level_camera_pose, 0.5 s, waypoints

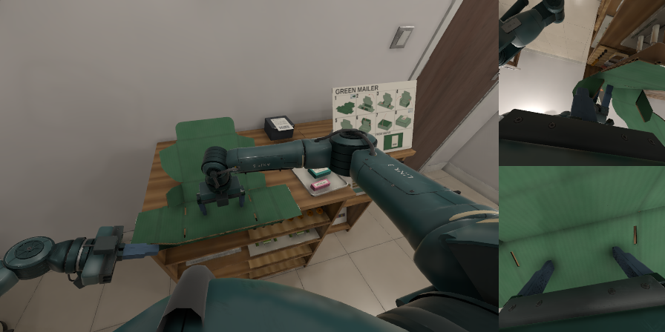R -85 483 337, -2 100 8, 97 0 26, 110. L -242 452 186, 87 43 25, -27 1 96, 0. Base. Head -15 42. Camera 499, 0 67 74, 100 0 0
R479621334498600508597500526110 L440613297587543525473501596000 B500500500 E500500

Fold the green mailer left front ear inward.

R479623334498600507596500527110 L447611311587543524473501596000
